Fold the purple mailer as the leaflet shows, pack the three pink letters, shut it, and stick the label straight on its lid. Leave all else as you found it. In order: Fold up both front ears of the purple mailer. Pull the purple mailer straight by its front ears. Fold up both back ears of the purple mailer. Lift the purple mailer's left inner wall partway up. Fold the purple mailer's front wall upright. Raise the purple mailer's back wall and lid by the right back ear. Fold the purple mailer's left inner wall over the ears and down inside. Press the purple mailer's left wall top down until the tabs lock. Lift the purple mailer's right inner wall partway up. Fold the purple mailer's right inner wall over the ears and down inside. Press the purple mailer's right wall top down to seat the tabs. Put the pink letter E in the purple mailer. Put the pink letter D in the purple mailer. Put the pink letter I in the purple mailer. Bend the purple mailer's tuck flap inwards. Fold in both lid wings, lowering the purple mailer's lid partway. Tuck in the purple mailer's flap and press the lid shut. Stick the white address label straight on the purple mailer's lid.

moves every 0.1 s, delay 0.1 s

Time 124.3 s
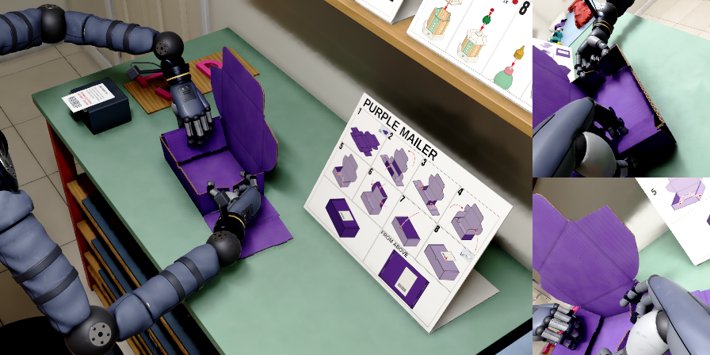C542 R477776560455514588589502545044t519505622i515584626m506544574r490540566l478539560e420769452 L451781605498600504450496586031t515475624i521432625m504427625r487432621l473429609e368729652

Rt491496499 L502513502506501503500t500496499i500502500r500501500
Rt491496499i494508498 L501508503500502500500t500496499i500503500m500502500r500502500
R500515502 L500504504495503498500t500495499i500505499m500502500l500501500
R498513504t491496499 L500503504493502497500t500495499m500502500r500502499l500501500
R497507505 L501502505492502496500t500494499i500506499m500502500r500501500l500502500
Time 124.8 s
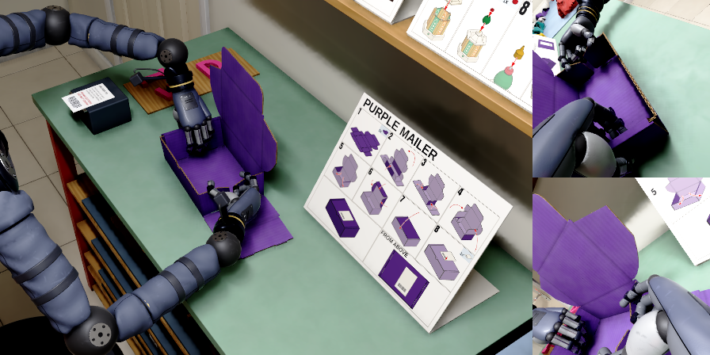C542 R477776560455514588589501545043t520505622i515583625m506544574r490540566l478539560e420769452 L450786606496599509453490588023t515470623i521433625m504430625r487433622l473432609e370730651

R497497502t492497499i494509498e504494493 L500501505491501495500t500494499i500507499m500502500e488504505
R495485497e505488484 L500500504492500496500t500494499i499508499m500503500l500502500
R488472489t497498500 L500500502495500498500t500493498i499510497m500503499r501502499l500502500
R484470486t501505502i501496501 Lt500491497i499510497m500503499l500502500
R489483491t503507503i503493502 Lt501489497i500510497m500504499
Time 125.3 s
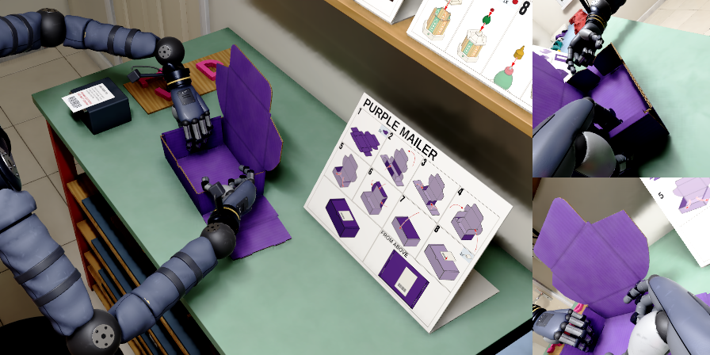C542 R474769559455514588589503545050t512503621i512593624m506544574r490540566l478539560e421764445 L450786607502600495454505589017t515467623i521435625m504434625r487434621l473435609e365732653

Ri503493501 Lt501488497i500511497r500501500
Ll500501500
Lt501486495i499512496m500504499l500502500
Lt501485495i499513496r500501500
Lt501484495m500504499
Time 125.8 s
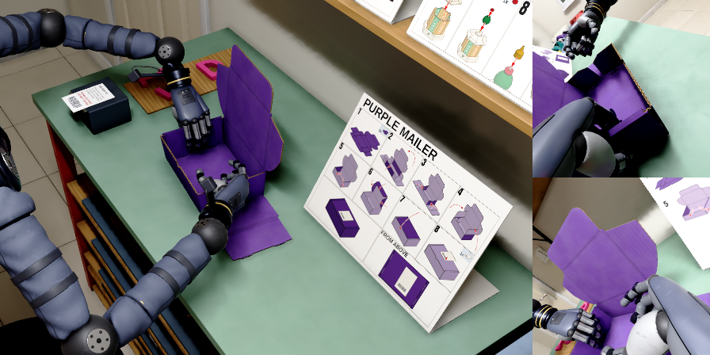C542 R471765557455514588589504545040t515509624i515584625m506544574r490540566l478539560e421762441 L450786607502600495454505589013t515464623i521437625m504436624r488435621l473437609e365732652

L499499499t502484495i500513496m500504499r500501500l500501500
L498499499t502483494i500515495m500505499r500501500l500502500
Lt502483493m500506498r500502500l500503500
Lt502482492i499516494
Lt502481492m501505498r500502500l500503499
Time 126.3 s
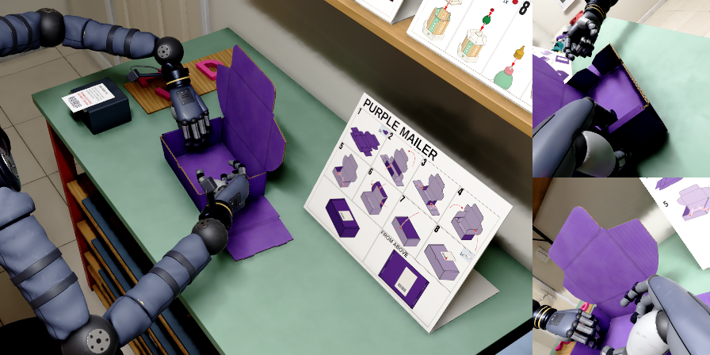C542 R471765557455514588589503545040t515509624i515584625m506544574r490540566l478539560e421762441 L449786607502600495454505589007t516461622i522440625m504439624r488437621l473439610e365732653

Lt501481492i498516494r500502500l501503499
Lt502480492m500505499l501503499
Rt500499501i501502501m500500502 Lt502479491i499517494m500505499r500502499
Rt500493501i502508501m499502515r500499506l501500502 Lt502478490i500518493m500506498r500502499
Rt500486500i504515500m498515536r499505532l502496516 Lt502476489i500520492m500507497
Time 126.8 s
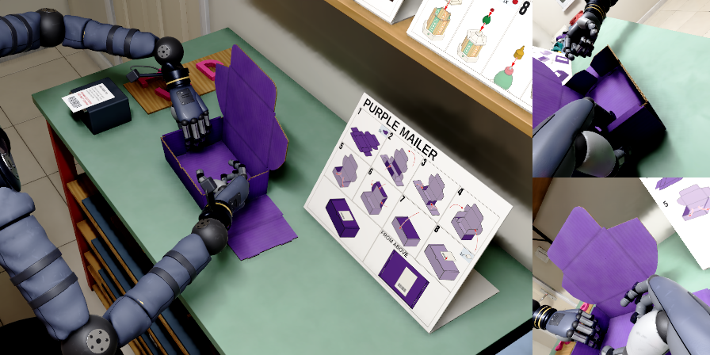C542 R471765557455514588589503545041t515508624i515586626m506543576r490540566l478539560e421762441 L449786607502600495455505589004t515460622i521441625m504441624r488440620l473441609e365732653

Rt500482499i505515499m498547546r495534553l498514541 Lt502475488i499520491
Rt500486498i504510499m499558532r494557546l493549544 Lt502473487i498521491m501507497
Ri502506499m500539512r496555521l492563523
Ri501503499m500520500r501531502l495547500 Lt501471485i494521490m500507497r500501500
Rm500508500r503516498l499522493 Lt500468483i491518491
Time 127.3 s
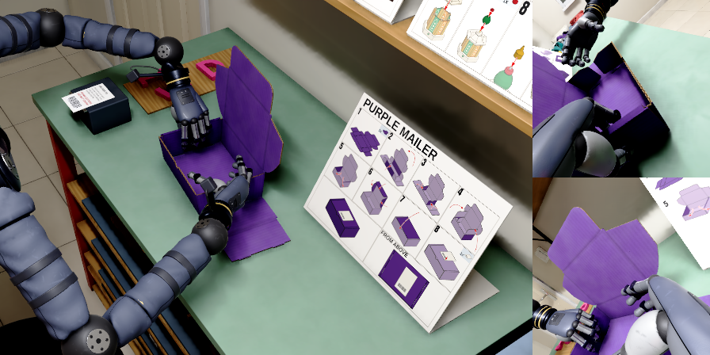C542 R471765557455514588589503545096t515489623i521605624m504600626r485596624l473590608e421762441 L449786607502600495454505589003t518462623i529445625m505442624r488440620l474441609e365732653

Rt500499500m500505500l499510495 Lt500467482i491519490r500502500
Rl500506497 Lt501466482i492521490m501507497
Li494522489m501508497r500503499
Rt500502501i500499500m500499500r500499499l500499501 Li499522490r500504499l502503499
R498498499497500497500t500510502i500491501m500490500r500490499l500491505 L500501500t504475488i501518492m500506497r500503499l502502499
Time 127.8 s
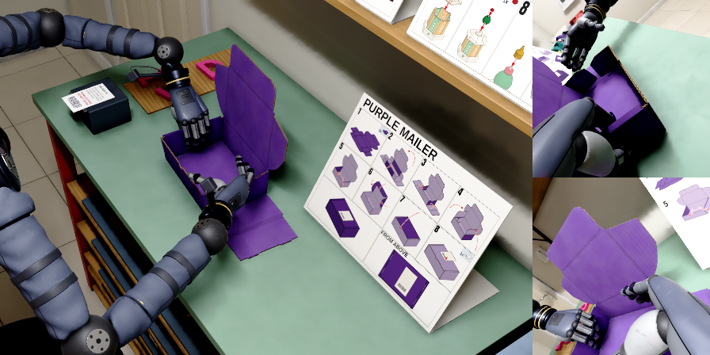C542 R471765557455514588589503545096t515488623i521603625m504606626r488607622l472606601e421762441 L449786607502600495455505589003t514460623i519442625m504442624r488441621l473441609e365732653

R496495498493500493500t500512502i500490500m500489500r500489500l500490505 L500502500t503480492i500515494m500505498r500502500l501501500
R495493498491500491500t500513501m500489500r500488500l500491504 L500503500t501484494i499513495m500504499
R495493499491500490500i500498498m500488500r500488500l500492503 L500504500t501486495i500511496m501503499l500499500
R495494499490500491500i500494499m500488500r500488500l500489503 L500505500t501488496i500512496m501502499l500501500
R495494498490500491500t500503499i500490500m500488500r500488500l500489502 Lt501489496i500511496
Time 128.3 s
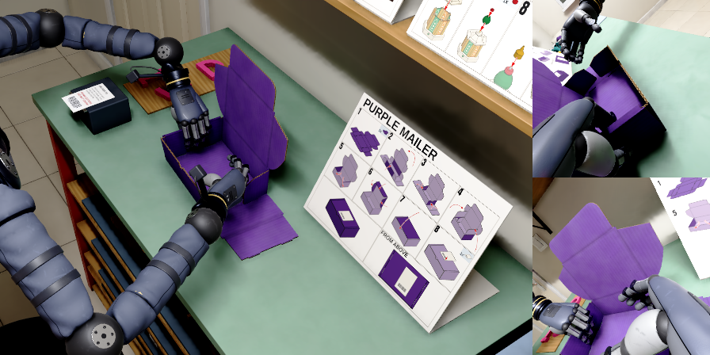C542 R469763556458530586589497545073t515503626i521591626m504591626r488590622l472593607e426753435 L449786607503600495455505589004t515461623i520442625m504442624r487442621l473442609e365732653

R495494498491500491500t500508500i500490500m500493500r500495500 Lt501490497m500501500l499500500
R494494499491499491500t500509500i500495500m500495500r500495500l500495500 Lt500490497i499510496
R495494499490499490500t500508500i500495500m500496500r500496500l500496500
R495494499490500490500t500498500i500499500m500499500 Lt500490497i499509497
R495494500491500491500t500502499i500495499m500497499 Lt501491497
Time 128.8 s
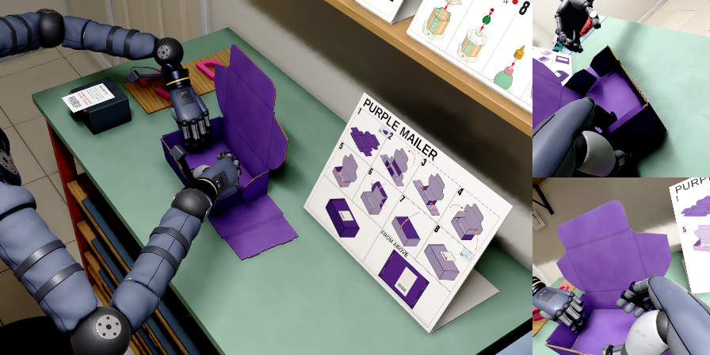C542 R466760555465552578588490547051t515513625i521579626m504578626r488578622l473580609e431745432 L450786607503600495454506589005t515462624i521443625m504442625r487442621l472442609e365733652

R495495500491500491500t500503500i500498500m500499500
R494495501491500491500t500504500
R494495501492500492500t500503500i500499500m500499500
R495496502492500492500t500502500i500500499m500500499e506498504
R495497502492500492500i501500500m500501500
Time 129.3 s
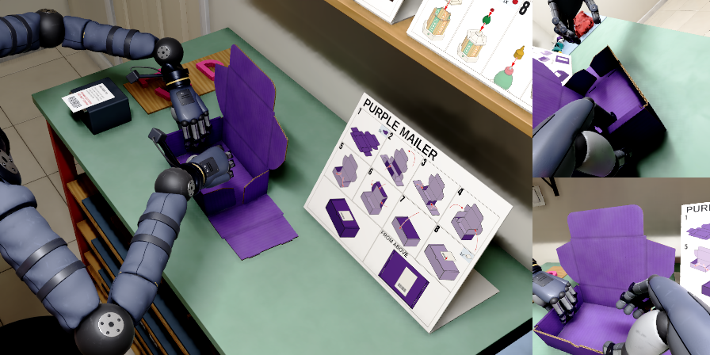C542 R463758554477571566586483548045t515516625i521576625m504576625r488577622l473579609e433744434 L450786607503600495454506589005t515462623i520442625m504442625r487442621l472441609e365733653

R494497503493501492500i500501500m500501500
R494498504494501493500
R492499507492501491500
R488500511490501488500
R485501516490502486500
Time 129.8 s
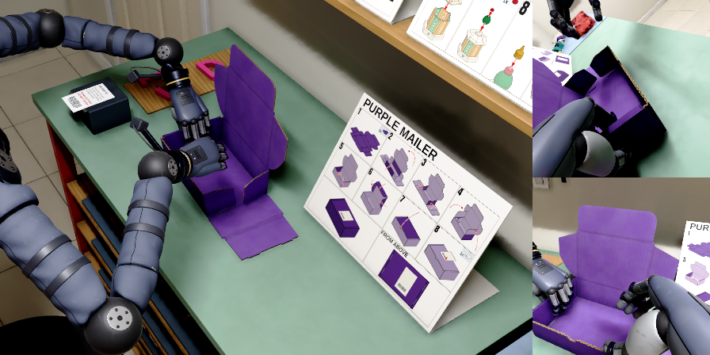C542 R460757555489581557584477550045t515517625i521576625m504577625r488577622l473579609e435746438 L450786607503600495454505589005t515462623i520443625m504442625r487442621l472442609e365733653

R484503521492503486500
R483505525494503487500
R482507527495503487500
R482508528495504487500
R483509528495504488500e497517544
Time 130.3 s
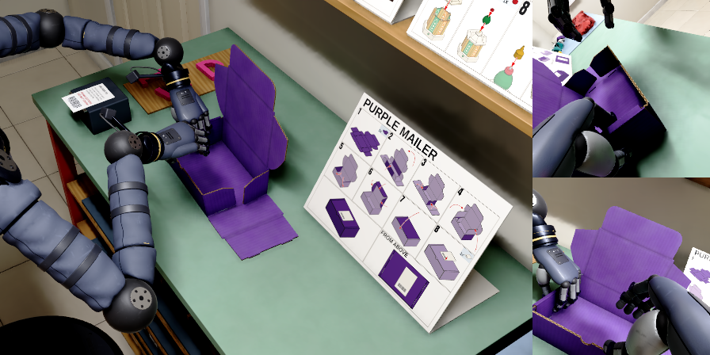C542 R451759568516589544578461549045t515517625i521576625m504577625r488577622l473579609e437760464 L450786607503600495454505589005t515462623i520442625m504442625r487442621l472441609e365733653

R483508529496503488500e496513542
R482508529496503488500e492513541
R482509528496504488500e491511541
R483510528497504489500
R483511528498502492500
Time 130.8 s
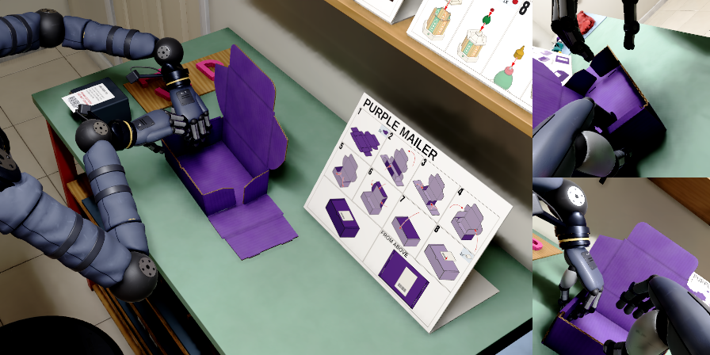C542 R443763582537586535572450548045t515517625i521576625m504577625r488577622l473579609e434765482 L450786607503600495454505589005t515462623i520442625m504442625r487442621l472441609e365733652

R483514529498501495500
R485516530499501497500
R485517530e487503527
R489513521
hold
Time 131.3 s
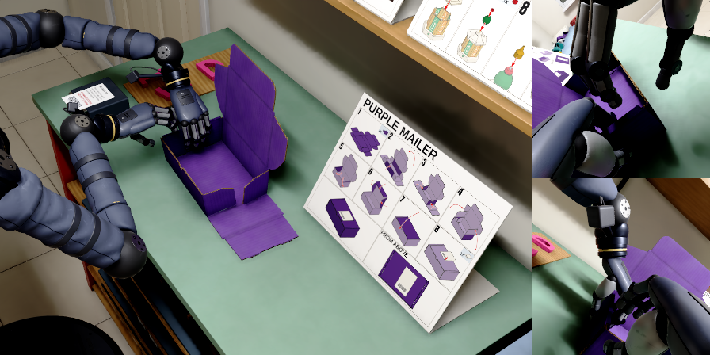C542 R434771598546583532568444547045t515517625i521576625m504577625r488577622l473579609e427769499 L450786607503600495454506589005t515462623i520442625m504442625r487442621l472441609e365733652

R500501501
hold
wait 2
Lr501502499
R502501500
hold
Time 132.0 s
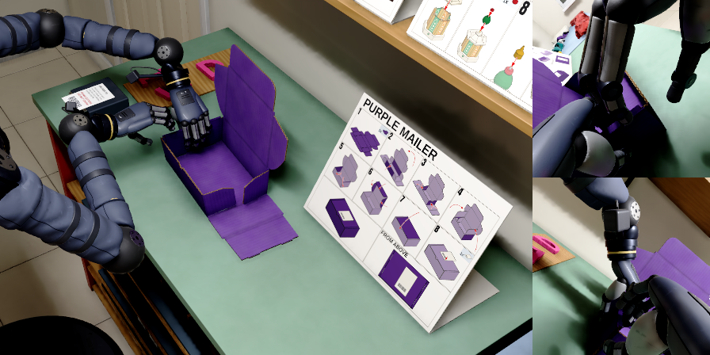C542 R433772600546583532568444547045t515517625i521576625m504577625r488577622l473579609e426769501 L450786607503600495454506589005t515462623i520442625m504442625r488442621l472441609e365733652

hold
R502503498500498500500
R504507496500497500500
R503511496
R501513499500499500500
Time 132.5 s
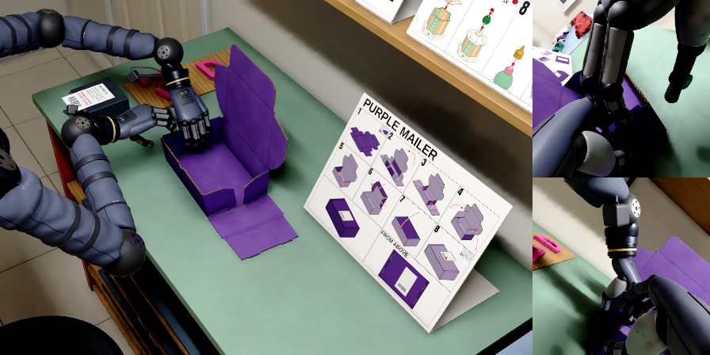C542 R434774599545583533567444549045t515517625i521576625m504577625r488577622l473579609e427769499 L450786607503600495455506589005t515462623i520442625m504442625r488442621l472441609e365733652

R501513500
R501514499
R502517498m500498501
R504519499
R505521499m500494502
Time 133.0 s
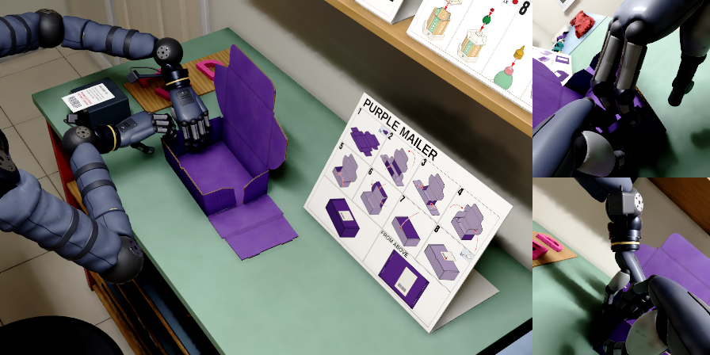C542 R433777598546581535565442548047t515517625i521576625m504582624r488577622l473579609e425770496 L449786607503600495454505589005t514462623i520442625m504441625r488442621l472441609e365733652

R505524499e501501496 Lt503492497
R506527499m500493503
R508528500m500490503
R508527500m500488503
Rm500485504
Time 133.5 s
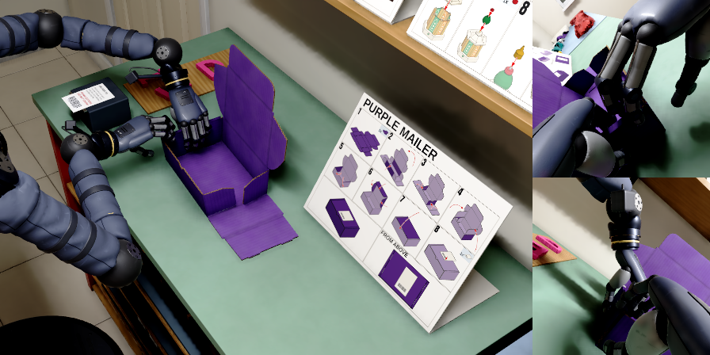C542 R433779597549579538563438547050t515517625i521577625m504587623r488577622l473579609e425771494 L449786607503600496454505589005t514462623i520442625m504441625r488442621l472441609e365733652

R509525501m499483504
Rm499480503
Ri500499500m500477501
R509524501i500498500m500474500
Rm501471499
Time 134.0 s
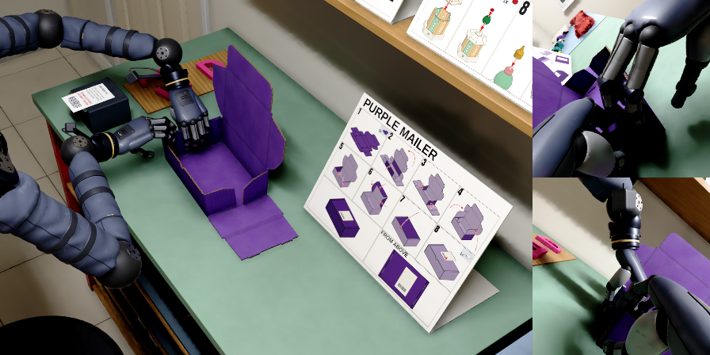C542 R433780597550578538563438547053t515517625i521577625m503593627r488577622l473579609e425771494 L449786607503600496454505589005t514462623i520442626m504441625r488442621l472441609e365733652

Rm501468498
Rm501465497
Rm501464496
Rm501464495
Ri500501500m501463494
Ri500501501
Ri500502501m501463493
Rm501462492 Lt504491498i500510496m499502499
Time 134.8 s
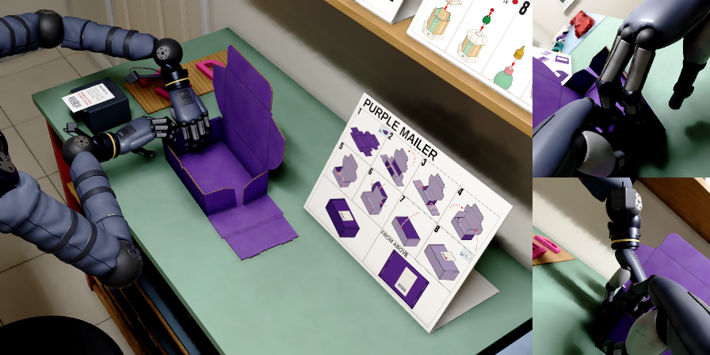C542 R434779598550578538562437546052t515517625i521575625m504592627r488577622l473579609e426771494 L449786607503600496454505589005t514462623i520442626m504441625r488442621l472441609e365733652

hold
Rm500462491
Rm500462491
Ri499501499m501462490
Ri500500499
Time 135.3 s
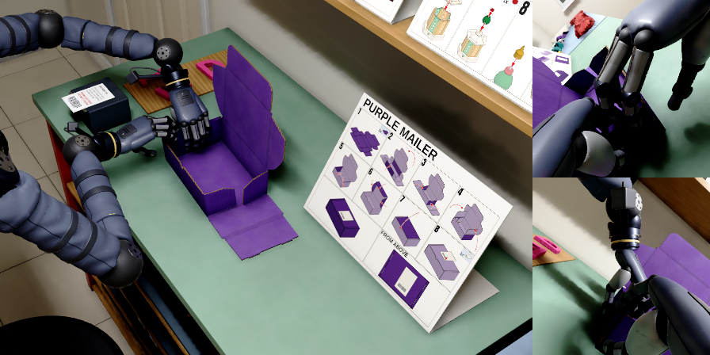C542 R434779598550578538562437547052t515517625i521577626m503590626r488577622l473579609e426771494 L449787607503600496454505589005t515462623i521442625m503441625r488442621l472441609e365733652

Rm501462490
Rm501461490
Rm501461489
hold
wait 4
R501505499 Lt503487495i500512495m501503498
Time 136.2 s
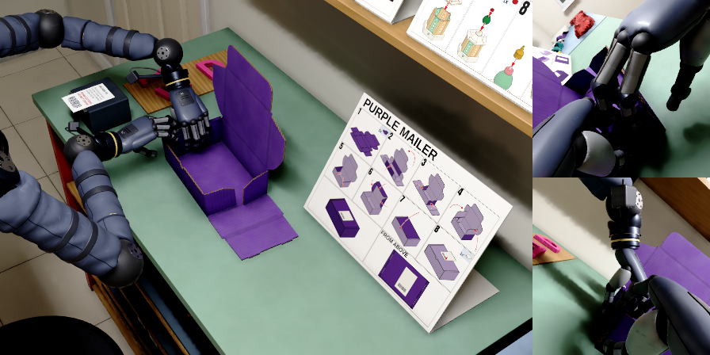C542 R435780598549578538563438547052t515517625i521576625m504591624r488577622l473579609e426771494 L449787607503600496455505589005t515462623i521442625m503441625r488442621l472441609e365733652

R501486500 Lt504475489i499518492m501506497r500504498l501501500
R501475498m500466490e507492511 L500501501t506465481i498523488m501509495r500505498l501502500
R501472496m500488496e509491509 L500499501i498524488
R502480497m500510505 L500499500m500509496
R500493499m500517508 Lr500505498
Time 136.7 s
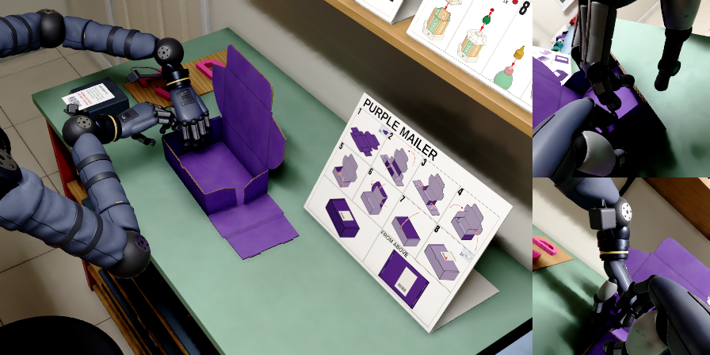C542 R435769597545583534566444549034t515517625i521576625m504556617r488577622l473579609e429768498 L450786607502600495455505589003t516461623i523443625m504442624r488443620l473443609e365733653

R500499500m500515506 Lt504466481l500502500
Rm500513504
hold
hold
Rm500501501
